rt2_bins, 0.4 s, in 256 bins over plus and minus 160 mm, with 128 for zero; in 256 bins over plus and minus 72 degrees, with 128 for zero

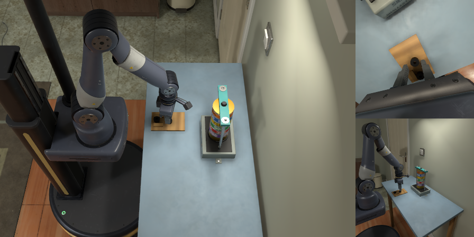R 352 59 50, 0 0 -100, -19 -98 0, 35. Base. Camera 390 -737 1284, 0 54 -84, 100 1 1

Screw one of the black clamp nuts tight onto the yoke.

0 128 128 110 128 128 128 173 128 128 128
